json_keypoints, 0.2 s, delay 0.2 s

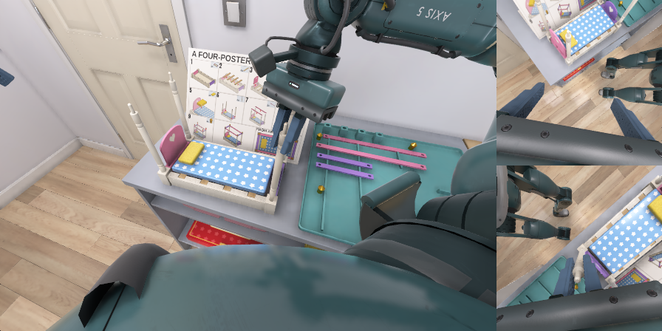R 305 -207 250, -7 26 -96, 96 28 0, 15. L 487 179 353, -3 -44 -90, -100 7 0, 110. Base. Head -27 49. Camera 99 -35 495, 58 -29 -76, -45 -89 0
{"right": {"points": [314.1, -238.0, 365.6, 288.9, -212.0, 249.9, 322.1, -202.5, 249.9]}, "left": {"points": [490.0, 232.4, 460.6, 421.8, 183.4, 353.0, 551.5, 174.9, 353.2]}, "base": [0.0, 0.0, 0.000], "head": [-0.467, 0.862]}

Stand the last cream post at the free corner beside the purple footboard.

{"right": {"points": [314.0, -238.0, 346.2, 295.8, -210.0, 230.6, 315.0, -204.5, 230.6]}, "head": [-0.464, 0.862]}
